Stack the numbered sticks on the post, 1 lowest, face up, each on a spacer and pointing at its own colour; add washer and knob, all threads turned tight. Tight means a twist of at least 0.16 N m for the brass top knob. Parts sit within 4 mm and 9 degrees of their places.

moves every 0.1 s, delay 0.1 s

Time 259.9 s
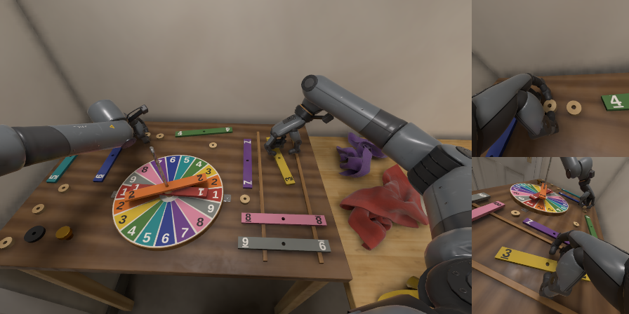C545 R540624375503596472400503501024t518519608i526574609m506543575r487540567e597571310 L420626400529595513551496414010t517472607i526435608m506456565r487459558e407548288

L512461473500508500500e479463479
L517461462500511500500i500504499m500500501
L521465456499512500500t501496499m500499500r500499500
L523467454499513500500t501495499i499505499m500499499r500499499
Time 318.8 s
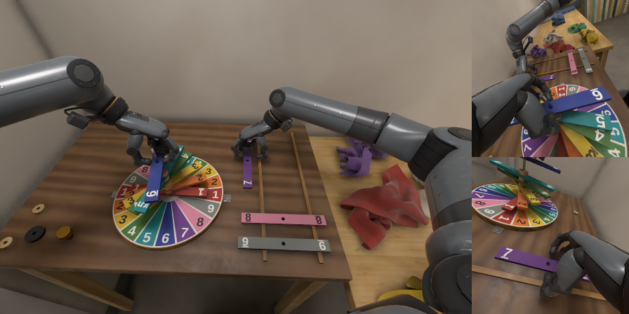C545 R513625371497596472403503523024t517519608i526574609m506544575r487541567e595564314 L456596337504596473407494465012t517474608i526436610m506455563r486457556e388536267

L500513499501500500500
hold
hold
hold
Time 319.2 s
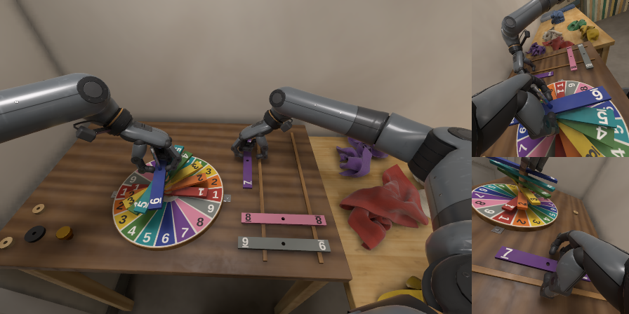C545 R513625371497596472403503523024t517519608i526574609m506544575r487541567e595564314 L456601337504597474407494465012t517474608i526436610m506455563r486457556e388539267

Lt500498499i499505497
L500500500500501500500t500499499i500502499
Lt500501500i500499500
Lt500502500i500499500
Lt500503500i500498500
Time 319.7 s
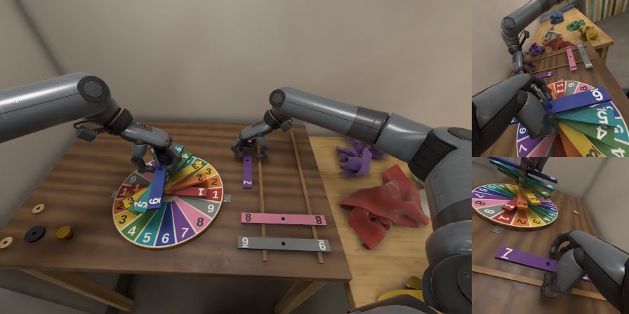C545 R513625371497596472403503523024t517519608i526574609m506544575r487541567e595564314 L456601337503597474406494466013t517475608i526434610m506455563r486457556e388540267

Lt500503500i500498500
Lt501506500i501493500m500500502r500501502
L500499501i501492499m500501506r500501505
L499492507m500502507r500503506
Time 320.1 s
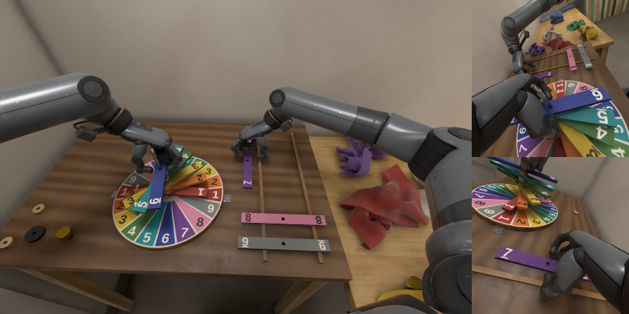C545 R513625371497596472403503523024t517519608i526574609m506544575r487541567e595564314 L456601337503597474406494466022t517481608i526428610m506456566r487458558e388540267

L497485517500499500500t500501500m500501507r500502506
L493483532500496500500m500500506r500501505
L489485545500492500500i500501500r500500504e517498522
L484492548500485500500i500501500e515498518
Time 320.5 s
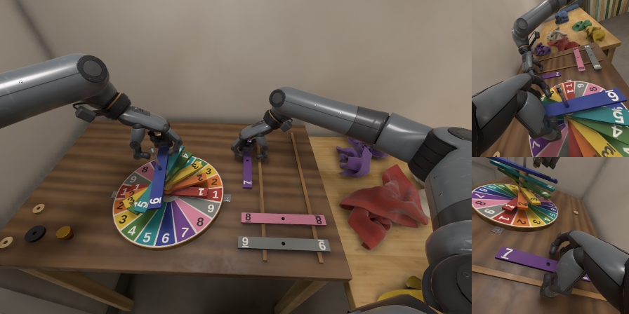C545 R513624372497596472403503523024t517519608i526574609m506544575r487541567e595564314 L454595347505596474408494462024t518482608i527425609m506457573r487460565e390539272

L481499546500478499500e511501514
L479503544500474499500m500500501e509502511
L479506543500473499500
L481510541500473499500
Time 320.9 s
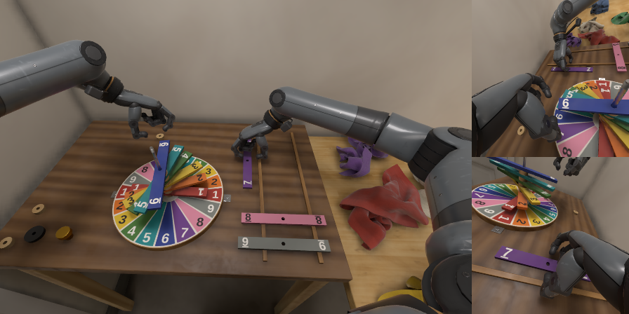C545 R513625371497596472403503523024t517519608i526574609m506544575r487541567e595564314 L446594367514596476425495434024t517482608i526426609m506456575r487460566e396539279

L481514540500473499500
L482520538501473499500
L483525536501473499500e511507509
L484530533501473499500e513506511
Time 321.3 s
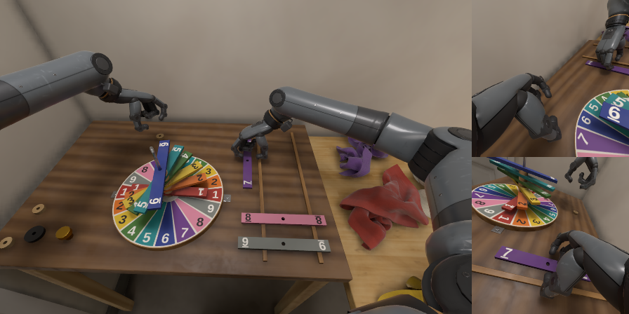C545 R513625371497596472403503523024t517519608i526574609m506544575r487541567e595564314 L438601384525595483457495410024t517482608i526426609m506456575r487460566e401543283

L486534530501474500500
L488537527501476500500
L490537523502480499500
L494532514502487500500
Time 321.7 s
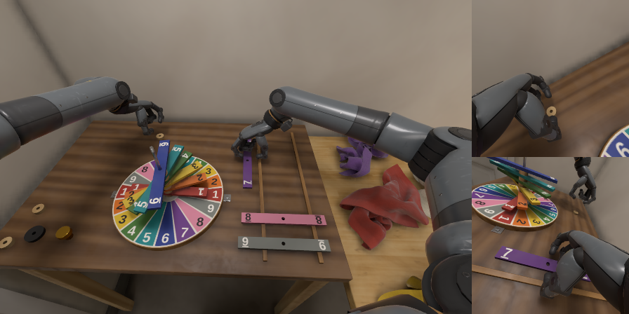C545 R513624371497596472403503523024t517519608i526574609m506544575r487541567e595564314 L433615398531595493492495400024t517482608i526426609m506456575r487460566e408547289

L497525506501493500500
L499514501
L500505500
hold
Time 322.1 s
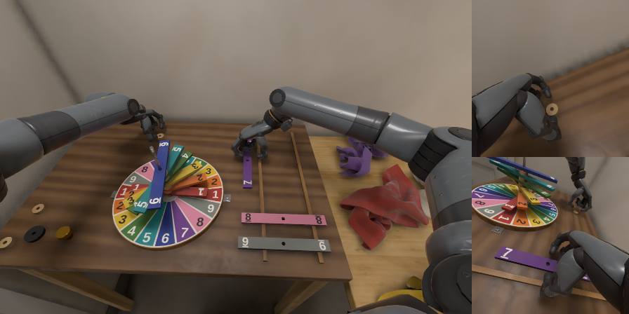C545 R513624371497596472403503523024t517519608i526574609m506544575r487541567e595564314 L432624401532595497501496400024t517482608i526426609m506456575r487460566e411553291

hold
L499506501500500501500
L499512503
L500515502
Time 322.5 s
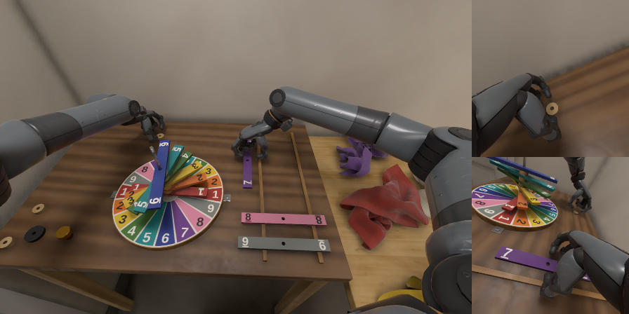C545 R513624372497596472403503523024t517519608i526574609m506544575r487541567e595564314 L431626401531595497501496400024t517482608i526426609m506456575r487460566e412554292

L501513501
L500507500
L500502500
hold
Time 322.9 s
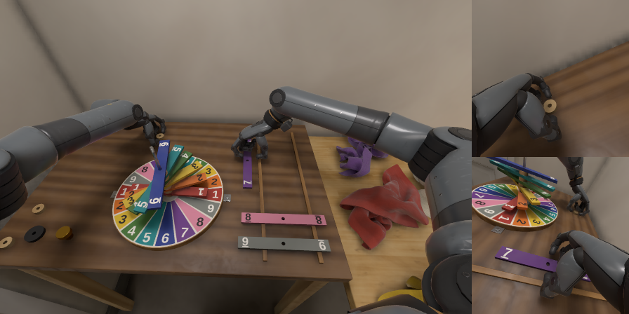C545 R513624372497596472403503523024t517519608i526574609m506544575r487541567e595564314 L431630402531595497501496400024t518482608i526426609m506456575r487460566e415558293

hold
Lt500497500i500502500
L499501501t499492500i499508500
L499501501499501500500t500496500i500501500
L500501500t500496499i500503499m500500498r500499499
L501501500500500500500t501494499i500505498m500500497r500500497
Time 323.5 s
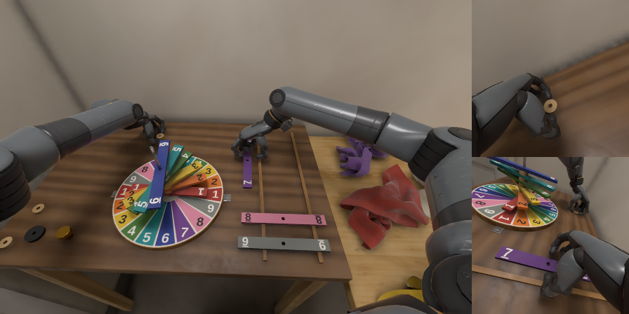C545 R513624372497596472403503523024t517519608i526574609m506544575r487541567e595564314 L431630402531595496501496400017t517477607i526431609m506456575r487460566e416558293

L500500500t500494499
L500498500t500495499i499505498m500500497r500500497
L500497500t500496499i500504499m500500497r500500497
L500497500t500499500i500502500m500500497r500500497
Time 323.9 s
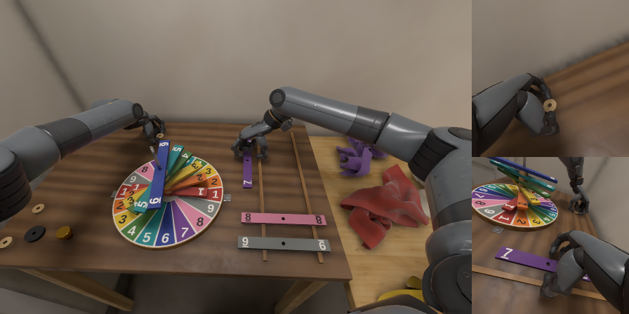C545 R513624371497596472403503523024t517519608i526574609m506544575r487541567e595564314 L431630402531595496501496400011t518473607i526434607m506456572r487460563e415558293

L500498500i500501501m500500497r500500497
Lt500498500i500502500m500500497
Li500503500m500500497r500499498
L500498500m500499498
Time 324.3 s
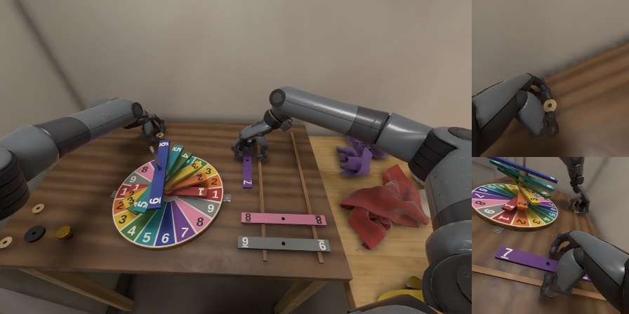C545 R513624371497596472403503523024t517519608i526574609m506544575r487541567e595564314 L431629402531595496501496400011t517473607i526434608m506456568r487460560e415558293

L500490500t501497499r500498499e498491500
L501479497500501500500i500503499r500499500e491483497
L504468487500504500500t501496499e477472489
L508461475500507500500
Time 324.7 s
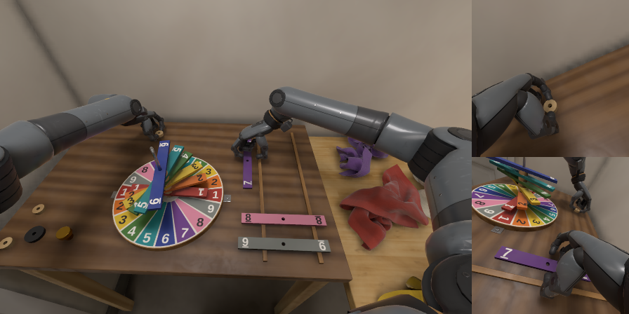C545 R513625371497596472403503523024t517519608i526574609m506544575r487541567e595565314 L432623400530595496499496400011t517473607i526435609m506455566r487458558e410551291

L511461464500510500500i500504498
L514465456500512500500t501496499i500505498m500500499r500500499
L516467454499514499500t501495499m500500498e472473468
L516466454499514499500t501494498i500506498r500499498
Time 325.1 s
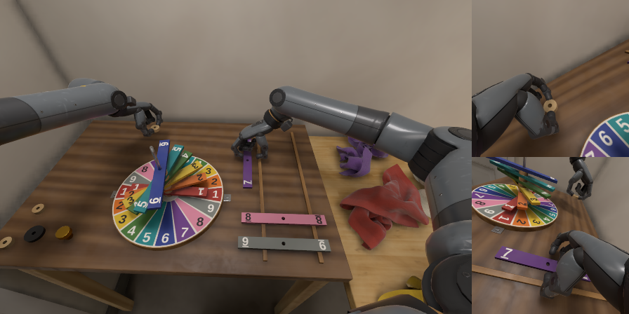C545 R513624372497596472403503523024t517519608i526574609m506544575r487541567e595564314 L437607384529595492484497401011t518473607i526435608m506455566r487458558e396536278

L516467454499514499500t501493498
L516467453499514499500t501492498i500507497
L516466454499514500500m500500499e486484471
L516466454499514500500i499508497e489484472
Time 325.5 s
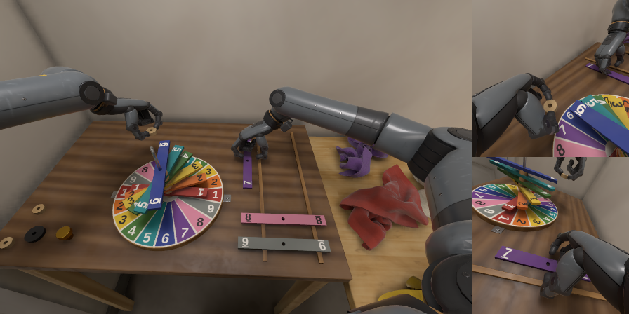C545 R513625371497596472403503523024t517519608i526574609m506544575r487541567e595564314 L443595367528595487467497406011t518472607i526435609m506455564r486457557e390531268

L516467455499514499500e490487473
L515470458499513499500
L512476466499510500500
L508484477499507500500
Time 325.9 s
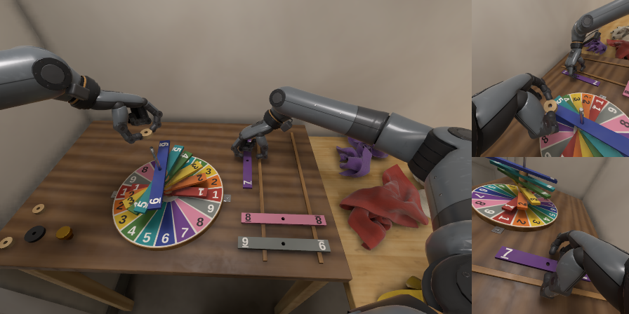C545 R513625372497596472403503523024t517519608i526574609m506544575r487541567e595564314 L450580345524595482447497415010t517472608i526435609m506455563r486457557e385524254

L504491489t501493498i499507497
L501497497499502499500t501495498i500506497
Lt501497499i500504498
Lt501498499i500503498m500500502r500501501
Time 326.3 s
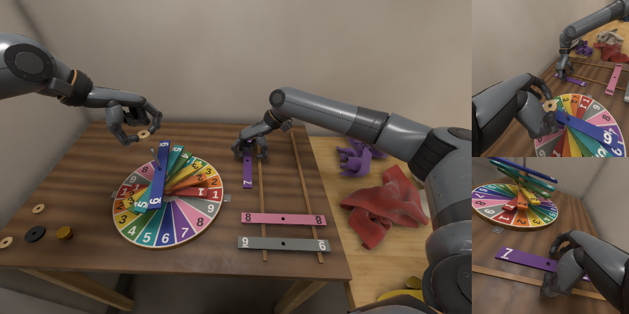C545 R513625371497596472403503523024t517519608i526574609m506544575r487541567e595564314 L452576341523595480443496418010t517472608i526435609m506455563r486457557e384524252

L501500499m500500503r500501502
L504501495
L508503491500500501500t501496499
L509503489
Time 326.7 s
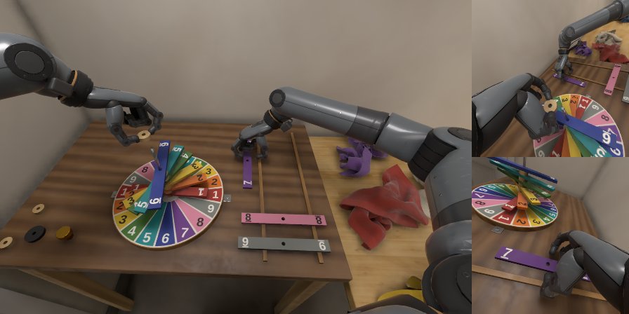C545 R513625371497596472403503523024t517519608i526574609m506544575r487541567e595564314 L453577339523595479443496418011t518473608i526435608m506455566r487458558e384524251

L508503490
L505505494t500496499
L502507498
L500506501
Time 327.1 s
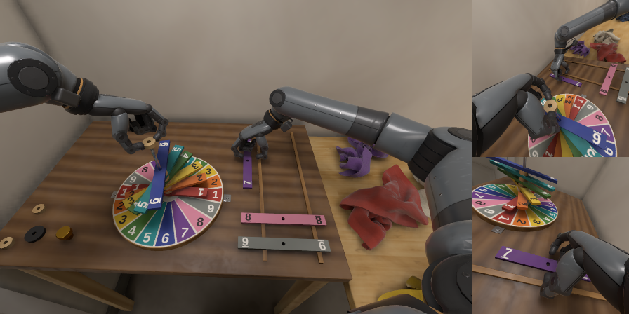C545 R513625372497596472403503523024t517519608i526574609m506544575r487541567e595564314 L456579336522595480443496418011t518473608i526435608m506455566r487458559e384524250

L500505500
hold
hold
hold
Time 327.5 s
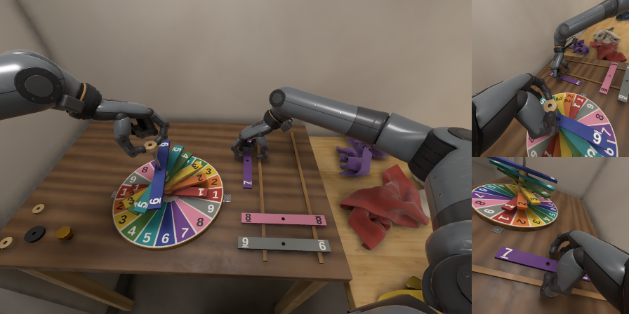C545 R513625371497596472403503523024t517519608i526574609m506544575r487541567e595564314 L456581336523595479443496418011t517473607i526435608m506455566r487458559e384525250

R496504500 L500509500
R492509501 L500519500
R493511501 L500530500e501504506
R497510500 L500536500499500500500
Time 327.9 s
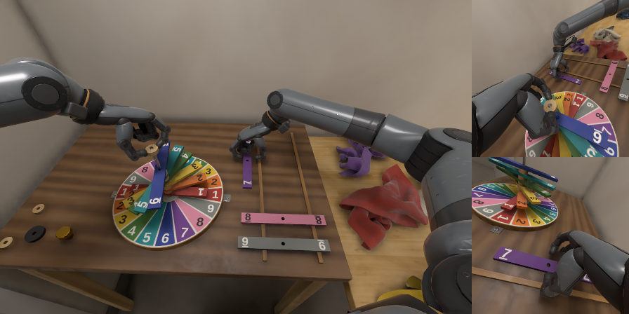C545 R511627372497596472403503523024t517519608i526574609m506544575r487541567e593566315 L456586336523595479443496418011t517473607i526435608m506455566r487458559e384526252

R500507500 L501532500
R499503500 L501523499
R494504500t500499500 L500512500
R489504500 Lt502496499i500505499m500500499
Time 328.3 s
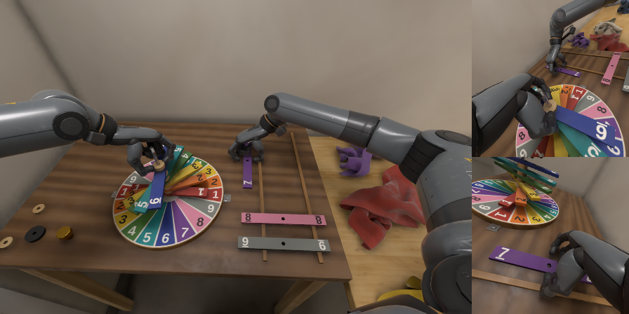C545 R510629372497596472403504523024t517519607i526574609m506544575r487541567e592567315 L456598336523595478443495418011t517472607i526435608m506455566r487458559e384529254

R492504500 Lt502497499i500504499r500500499
hold
hold
R503503499t500503500i500497500 Li500503499r500500501
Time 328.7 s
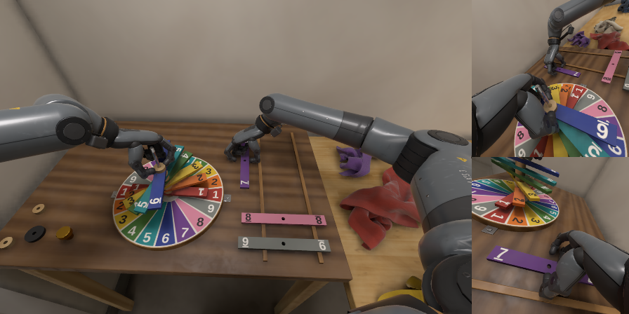C545 R508629372497596472403504523025t518518608i526574609m506544575r487541567e590567316 L456599336523595478443495418011t518473607i526435609m506455565r487458558e384529254

R506505499t499508500i499492500 Lt500499500i500501500
R506505498t499512500i499488500 Lt500501500i500499500r500500501
Ri499493500 Lt500502500i500499500
Rt499509500i499495500 Lt500503500i500498499r500500499
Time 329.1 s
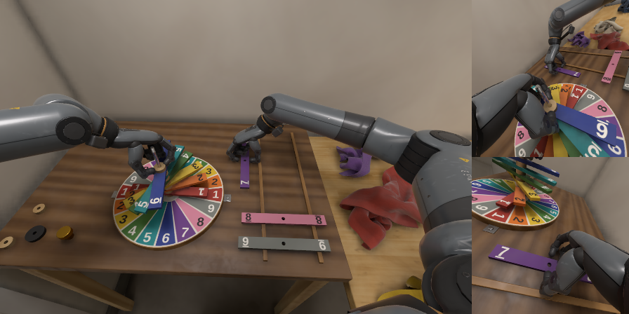C545 R509629372498596473403504523015t518523608i526565609m506544575r487541567e591567316 L456599337523595479443495418012t518473608i526434609m506455565r487458559e384529255

Rt500498499i500499499 Lt500503501i500498500
R500507500t500502498i499494497m500500497r500500498 Lt500505500i500494500m500500502r500500501
Rt500506496i499490494r500500497 L499499502t500506500i501494500m500501505r500501505
Rt500509496i499490495m500500497 L495492506m500500506
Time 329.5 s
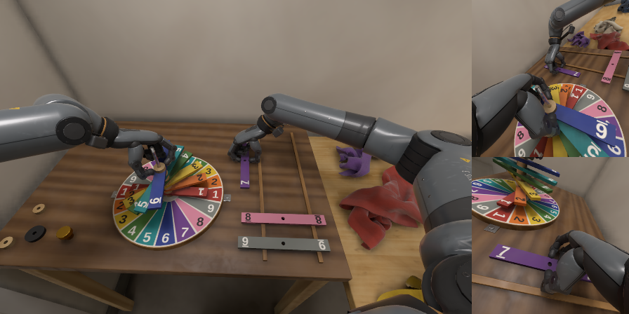C545 R509629372498596473403504523014t518524608i525564608m506544574r487541566e591567316 L456599336523595479443495418017t518477608i526431609m506455566r487458558e384529255

R502504499t500512496i499487495m500500497r500500497 L489484513m500500506r500501505
R501500500m500500497r500500497 L481475520500497500500m500500505r500501504
R500494500m500500497 L477467523500492500500
R498480498500499501500m500500497r500500497e503490501 L481458514500485500500r500500502
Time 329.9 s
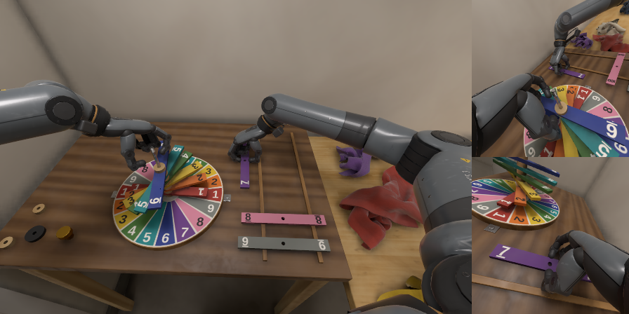C545 R509629372497596472403504523012t517525608i525564609m506544570r487541562e592567315 L450590342523595480446495416023t518481608i526426609m506456574r487460565e384527254

R493466495500497501500t501507497i499490495m500500497e502483503 L486455502500478500500
R482456489500495500500t502503498i500493497m500500497r500501497 L481466493501475500500
R471453484500493500500m500500497r500501497 L473483490501474500500
R465453482500491500500 L464499490500474500500
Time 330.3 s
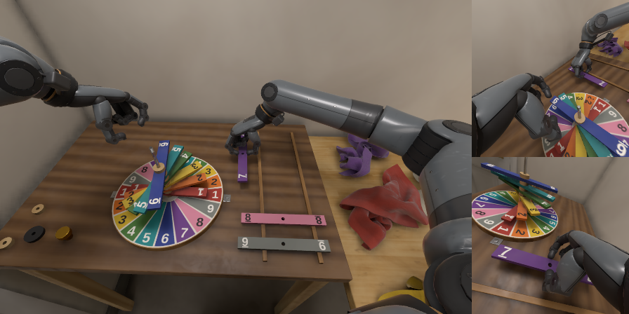C545 R503614368498596472402503517012t517526608i525563610m506544566r487541559e590560317 L441574344529595489477496403023t518481608i526426609m506456574r487460566e381523242

R463455482500490500500m500501498r500501498 L457512489499474500500
R463456481500490500500 L454523487500475500500
R462457479500490500500t501502498e475485512 L454528486500476500500
R460460477500490501500r500501500e471484512 L454531486500477500500
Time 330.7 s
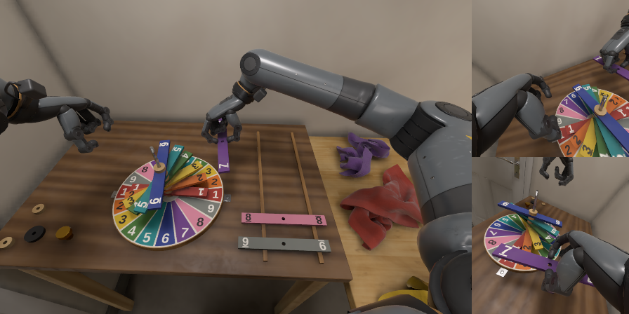C545 R490596361502596473400503504012t517526608i525564610m506545564r486542556e584556321 L425579339531595499511496401023t518481608i526426609m506456574r487460566e380525230

R458464477499490501500e468485511 L454532487500478500500
R455470476499490500500e464488511 L455533487500479501500
R452474475500489500500e460488508 L454532487500478501500
R451481473500490501500 L454532487500478500500
